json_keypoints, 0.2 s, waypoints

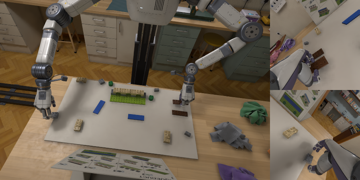R 618 -464 65, 0 0 -100, 99 14 0, 56, tips 15 11 124, 24 82 126, 6 82 125, -10 40 66, -22 39 59. L 436 261 36, 0 0 -100, -100 -3 0, 16, tips 17 -25 107, 18 -68 108, 6 -45 65, -10 -42 57, -21 -41 52. Base. Camera 1040 -44 851, -63 1 -78, -9 99 9
{"right": {"points": [618.8, -463.6, 185.0, 580.8, -469.0, 65.2, 655.9, -458.7, 64.8], "thumb": [15.1, 11.1, 124.3], "index": [23.7, 81.8, 125.5], "middle": [6.0, 82.0, 125.0], "ring": [-9.7, 40.1, 66.0], "little": [-21.6, 39.1, 59.1]}, "left": {"points": [436.1, 260.7, 155.5, 417.9, 260.3, 35.6, 453.5, 261.3, 35.5], "thumb": [17.1, -25.5, 106.6], "index": [17.6, -67.7, 107.7], "middle": [6.1, -44.5, 64.6], "ring": [-9.7, -41.9, 57.3], "little": [-21.4, -41.4, 52.2]}, "base": [0.0, 0.0, 0.000]}

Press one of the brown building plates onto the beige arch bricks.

{"right": {"points": [619.0, -463.6, 184.9, 580.7, -469.1, 65.1, 656.2, -458.7, 64.7], "thumb": [15.2, 10.4, 124.4], "index": [23.7, 82.3, 125.5], "middle": [6.0, 82.5, 124.9], "ring": [-9.7, 40.1, 66.1], "little": [-21.2, 38.5, 58.3]}, "left": {"points": [435.5, 255.7, 162.5, 424.7, 255.6, 42.6, 445.4, 256.2, 42.5], "thumb": [17.5, -29.3, 105.2], "index": [18.2, -63.9, 106.3], "middle": [6.1, -44.6, 64.6], "ring": [-10.5, -41.7, 57.4], "little": [-21.0, -41.4, 52.2]}, "base": [0.0, 0.1, 0.000]}
